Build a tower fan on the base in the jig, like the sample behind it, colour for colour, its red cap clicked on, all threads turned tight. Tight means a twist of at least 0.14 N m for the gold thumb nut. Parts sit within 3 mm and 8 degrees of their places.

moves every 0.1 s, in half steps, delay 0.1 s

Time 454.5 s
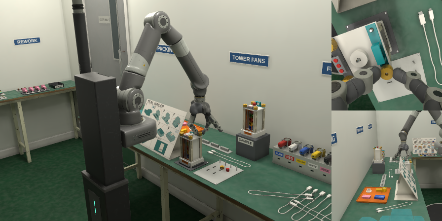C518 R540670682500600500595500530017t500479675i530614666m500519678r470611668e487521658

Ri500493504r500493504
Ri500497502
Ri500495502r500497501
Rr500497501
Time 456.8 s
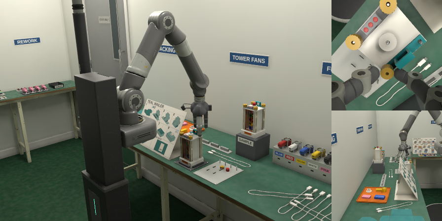C518 R540670682500600500515500599022t500476675i530598675m500522678r470596676e493520649

Rr500504498
hold
Rt500504500i500522484m500495500r500523484
Rt500502499i500520485m500496498r500522485
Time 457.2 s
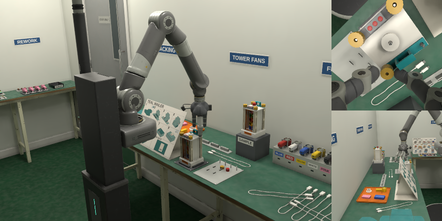C518 R540670682500600500507500600022t500476676i530604672m500522678r470603672e494520649

R500500500502508501500t500505498i500512492m500491497r500513491
R500500500502544501500t500507497i500495504m500487495r500495504
R500500500500582500500t500509497m500486495r500492506
R500500500500598500500i500492506m500486495r500492506
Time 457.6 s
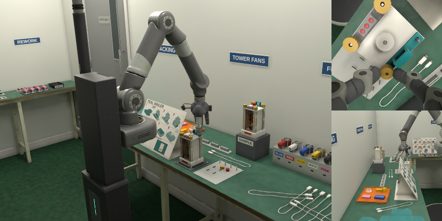C518 R540670682500600501530499595018t500479675i530618663m500519678r470618663e493520649

R500500500500600500500i500492506r500492505
R500500500500600500500i500492505r500492505
R500500500500600500500i500492505r500492505
R498500499500600500500r500492505
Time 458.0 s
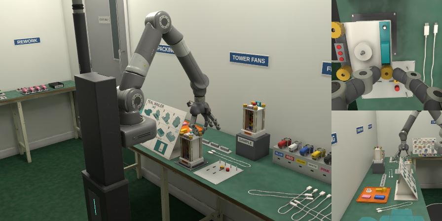C518 R540670683500600500588500547017t500479675i530608670m500519678r470608669e489521655

R500498500500592500500i500494503r500492505
R500498500500556500500r500493504
R500500500500518500500i500495502
Ri500495502
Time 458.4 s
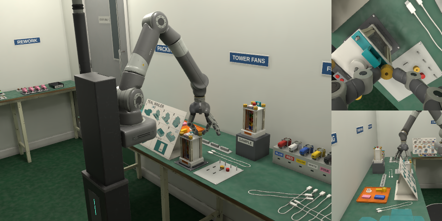C518 R540670683500600500600500494017t500479675i530601673m500519678r470599675e485521660

Ri500495502
hold
Rt500506498m500490496
Rt500502499i500501500m500496499
R500498500500492500500t500499500i500502499m500501500
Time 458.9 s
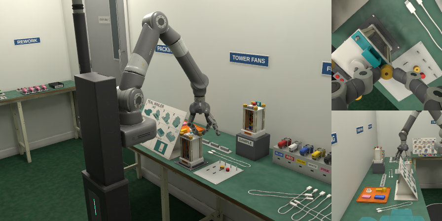C518 R540670683500600500600500495017t500479675i530596675m500519678r470598675e486522660

R500498500500458500500t500498500m500502500
R500500500500420500500
R500500500500402500500
R500500500500400500500
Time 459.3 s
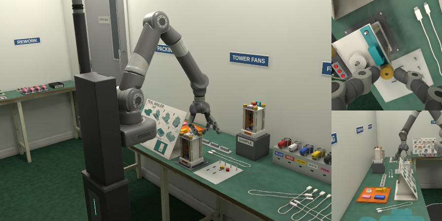C518 R540670683500600500598500518021t500477675i530597675m500521678r470598675e487521658

R500500500500400500500
R500500500500400500500i500502499m500501500r500502499e516498478
R501500498500400500500i500513493r500514492
R500500500500406500500
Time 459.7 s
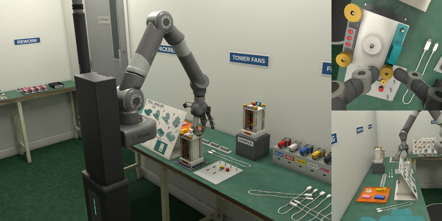C518 R540670683500600500550500587022t500476675i530598674m500521678r470598675e492520652

R500500500500444500500t500499500i500513492r500513491
R500500500500482500500i500512492m500501500r500510492
Ri500510493r500509493
Ri500508494r500509493
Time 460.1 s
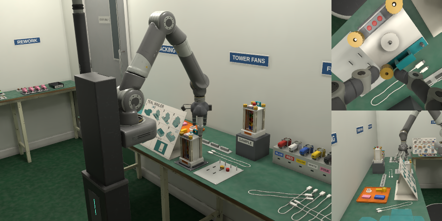C518 R540670683500600500506500600023t500476675i530614665m500522678r470614666e494520649

Ri500505495r500506495
Ri500504496r500504496
Ri500503497r500503498
Ri500503497
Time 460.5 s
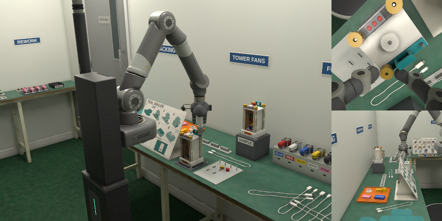C518 R540670683500600500507500600024t500476675i530620661m500523678r470622659e494520649

Ri500503497r500501499
Ri500503497
Ri500503497
Ri500503497
Rt500504500i500506494m500495500
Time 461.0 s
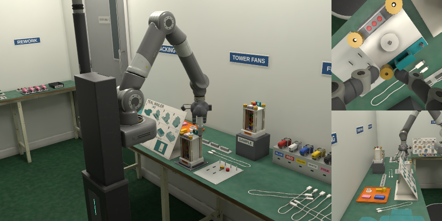C518 R540670683500600500507500600024t500476675i530618663m500523678r470624657e494520649

R501502498
R501502498500524500500
R500500500499564502500t500501500m500497499
R499500502499592502500t500503499i500503497m500491497r500497503
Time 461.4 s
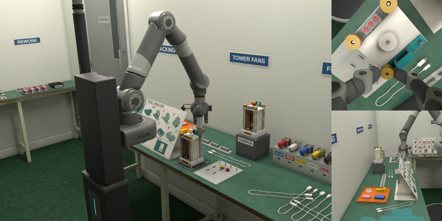C518 R540670682500600500521500598019t500478675i530619662m500520678r470624657e494520649

R500500500500600500500t500507497i500499501m500486494r500494505
R500500500500600500500t500508497i500495504r500493506
R498500499500600500500t500509497i500494504m500486495r500492506
R500500500498600499500i500494504r500492506
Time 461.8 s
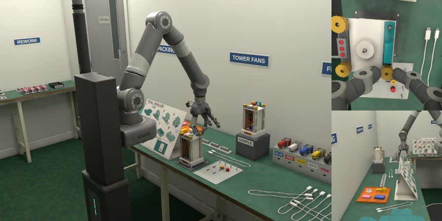C518 R540670683499600500583500556016t500479675i530615665m500518677r470619662e490521654

R500498500498600499500i500494504r500492506
R500498500500576500500i500492505r500492505
R500500500501534498500i500492505r500492505
Rr500492505
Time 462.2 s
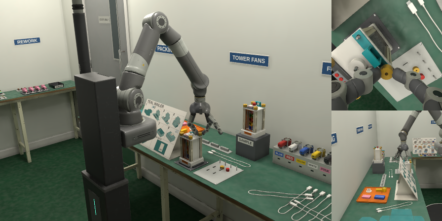C518 R540670682500600500600500498016t500479675i530608670m500518678r470610668e486522660

R500498500500500500500i500496502r500492505
Rr500492504
Ri500497501r500493503
Ri500497501r500495502
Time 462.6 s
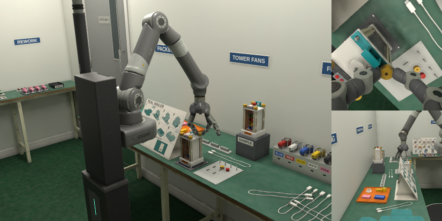C518 R540670682500600500600500495016t500479675i530601674m500518678r470599674e486522660

Rt500504499i500499500m500493498r500500501
Rt500499500i500502499m500499500r500504499
R500500500500476500500t500499500m500501500
R500500500500436500500t500498500m500502500
R500500500500408500500
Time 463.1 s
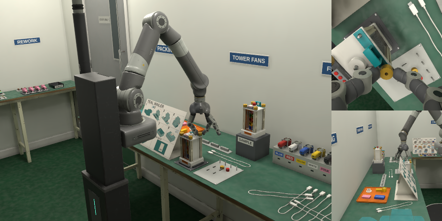C518 R540670683500600500600500509020t500477676i530601674m500520678r470600674e486522660

R500500500500400500500
R500500500500400500500e516498478
R500500500500400500500i500510494m500501500r500510494
R498500499499400502500i500512493r500512493
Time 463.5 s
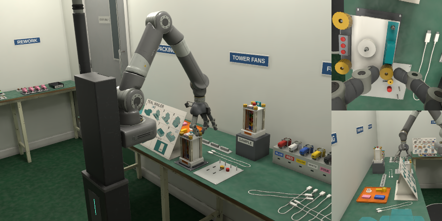C518 R540670683500600500565500576022t500476676i530601673m500521678r470601674e490521654

R501500498499400502500m500501500r500511493
R501500498500424500500t500499500i500510493m500501500r500510493
R500500500500464500500
Ri500506495r500506495
